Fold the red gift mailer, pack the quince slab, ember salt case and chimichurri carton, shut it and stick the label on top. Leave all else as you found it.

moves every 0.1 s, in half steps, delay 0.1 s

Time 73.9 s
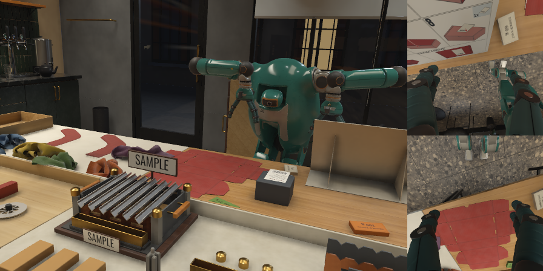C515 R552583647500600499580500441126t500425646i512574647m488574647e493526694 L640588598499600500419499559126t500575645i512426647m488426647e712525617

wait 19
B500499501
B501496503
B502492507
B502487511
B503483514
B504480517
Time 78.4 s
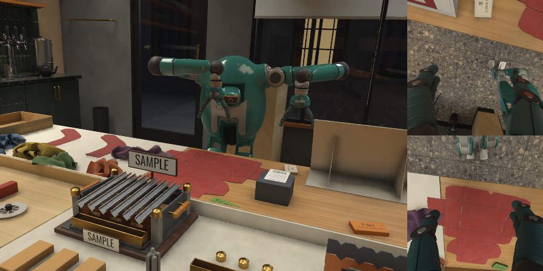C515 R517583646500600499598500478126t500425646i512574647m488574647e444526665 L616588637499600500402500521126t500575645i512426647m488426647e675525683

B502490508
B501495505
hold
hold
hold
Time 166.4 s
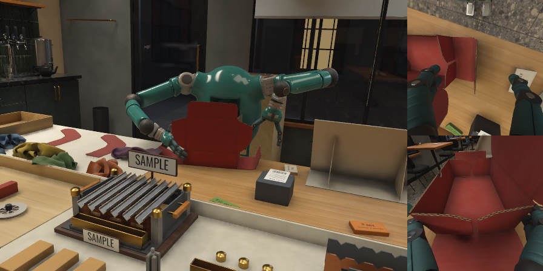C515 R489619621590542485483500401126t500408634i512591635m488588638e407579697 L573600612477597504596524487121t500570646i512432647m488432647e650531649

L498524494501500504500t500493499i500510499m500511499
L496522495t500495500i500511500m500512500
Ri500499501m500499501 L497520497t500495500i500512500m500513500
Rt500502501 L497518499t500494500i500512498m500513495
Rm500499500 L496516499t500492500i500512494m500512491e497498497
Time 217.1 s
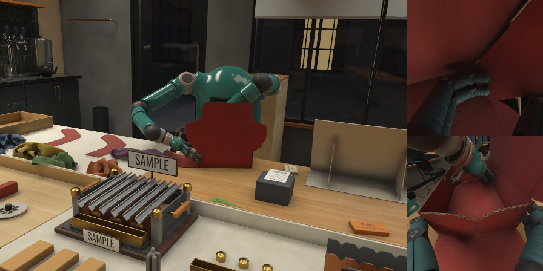C515 R501619615593536501501500400126t500416639i512589636m488588637e418586683 L552624603566558452575453546072t500604626i512513624m488517624e568538628

Lt500493506i500503502
Ri500487506m500466511 Li500503502
L504500499t500497502i500503501
Rm500465512 Lt500494503i500503499
Lt500493504i500502498
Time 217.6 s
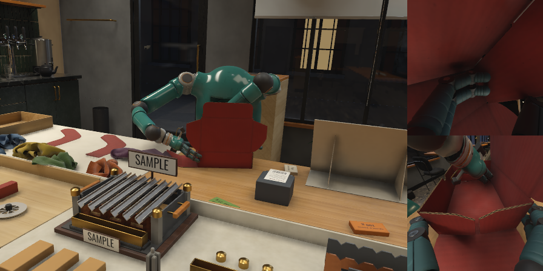C515 R502619615593536501501500400126t500416639i512589636m488588638e418586683 L553624603565558452575453546063t500596632i512515626m488517624e569538627

Lt500493504i500501496
L504506499t500493504i500499496
Rt500523509i500488506m500464512 L504512499i500499496
L502516499t500497503i500499497
L502520499t500507496i500500502
Rm500463512 L503520497t500508496
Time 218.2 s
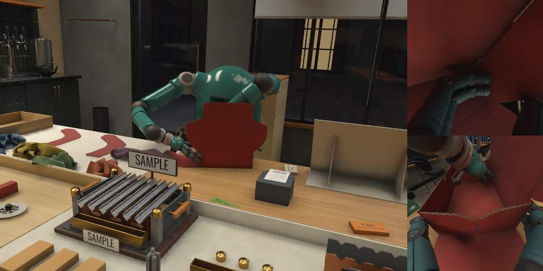C515 R502619615593536501501500400126t500416639i512589636m488587638e418586683 L554625603566558452575452546058t500590635i512514621m488517623e569539627

hold
Lt500499502i500500502
Lt500490508i500499504
Rt500522509i500489506m500462512 L504514499494498502500t500483512i500498505
L506516498495496498500
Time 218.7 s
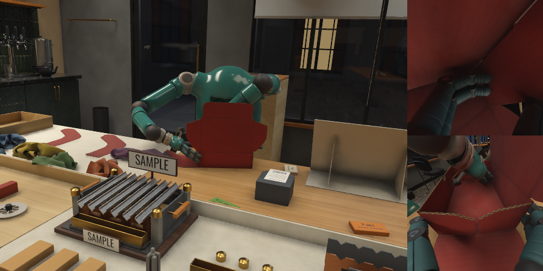C515 R502619615593536501501500400126t500415639i512589636m488587638e418586683 L554625603566558453575451545069t500602628i512515624m488517623e569539627

L508518497494494494500
L509520497493492492500
Ri500489505m500461512 L511520494492492494500
L507520495493494498500
Lt500502499i500501497
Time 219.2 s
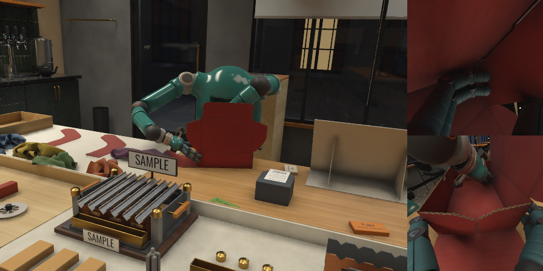C515 R502619615593536501501500400126t500415638i512589637m488587638e418586683 L555625603573553457569447549061t500594634i512514626m488517623e567542628

R496504501 L506518498t500500501i500501496
Lt500497503i500501495
Rt500522509i500491505m500460512 Lt500490507i500500498
L506518498t500485510i500499501
L506522498t500482511i500499503
L506526498
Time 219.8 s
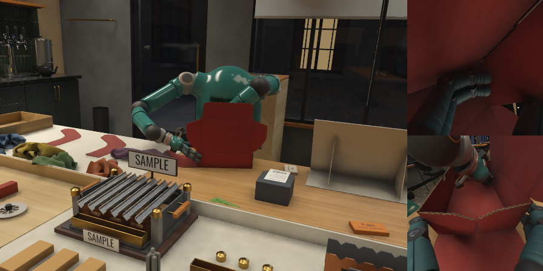C515 R502619615593536501501500400126t500415638i512589637m488587638e418586683 L555626603574553458567446550063t500596632i512515622m488517622e566543628

Rm500459512 L506528498
L506526498492500503500
Lt500503500
Lt500502501
Rt500516507i500493503m500470510 Lt500498503
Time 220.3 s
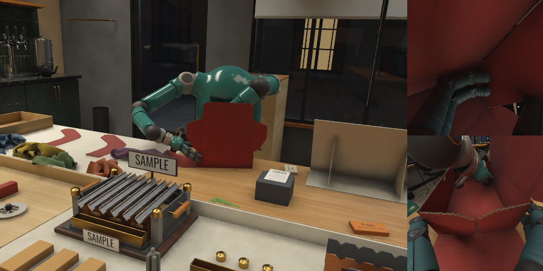C515 R502619615593536501501500400126t500415638i512589637m488587638e418586683 L555626603574552458567445550061t500594633i512514625m488517622e566544628

R500502500t500505503i500498501m500490505e497494499 L506524498t500488510
R503500501t500499499i500501499m500501499e497494499 Lt500481513
Rt500499499i500501499m500501499e498498501 L504524499
R502502499
hold
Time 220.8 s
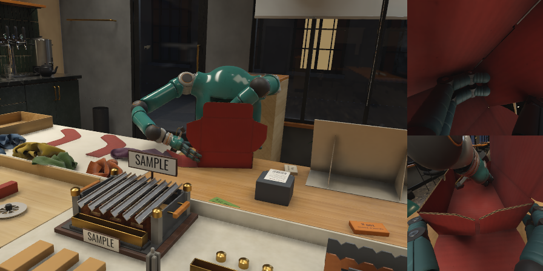C515 R502619616593536501501500400126t500413637i512591635m488590636e418586683 L555626603574552458567445550063t500596633i512514625m488517623e566544628

R501500497
Ri500499501
Rm500497502
hold
L501526497490504508500
L497526499491506510500
Ri500498501m500496502 L497526499489506512500t500501500e498500501
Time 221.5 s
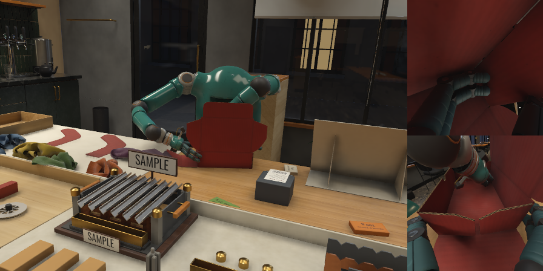C515 R502619616593536501501500400126t500413637i512592635m488590637e418586683 L555626603572554457569446548062t500594633i512514625m488517623e567543628

L497526499490506514500t500498501
L499526498491506510500t500493504
Ri500498501m500496502 L502524499t500485510
Lt500483511
Ri500498502
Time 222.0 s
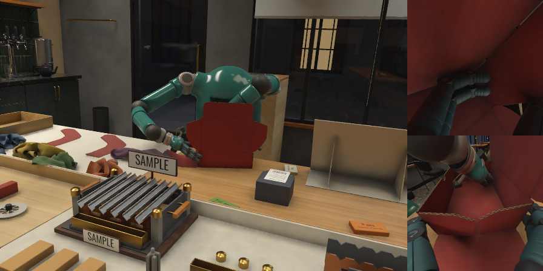C515 R502619615593536501501500400126t500413637i512591635m488589637e418586683 L554626603568557454573449546064t500597630i512514625m488517624e567541628

Rt500501501 Lt500486510
L504526499t500489509
L504528499t500490509
Rm500496503 L504530499t500490509
Lt500487510
Ri500497501 Lt500484512
Lt500480513
Lt500480513
L502530495t500481512
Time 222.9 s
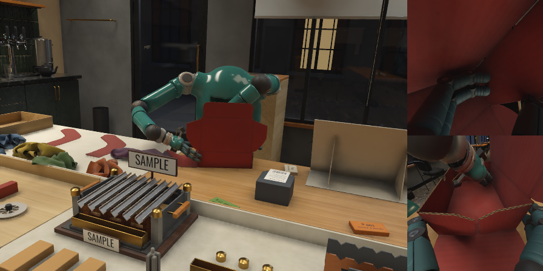C515 R502619616593536501501500400126t500413637i512591635m488589637e418586683 L554626603569556454573448545064t500596633i512514625m488517624e567540628

Rt500502501m500495503 L501522496t500483510
L499510496
L498500494t500485509
Rm500495502 L496494495t500488506
L496496495t500494503
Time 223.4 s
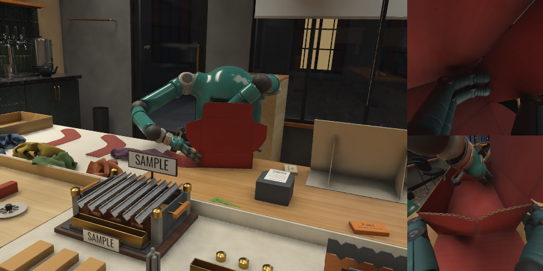C515 R502619615593536501500500400126t500413637i512590635m488589637e418586683 L554624603567557453574451546052t500585640i512514625m488517624e568539628

Rm500495502 L497500497t500503498
Lt500510493
Lt500515489i500501500
Rt500503501 Lt500515487
Ri500499501 Lt500510492
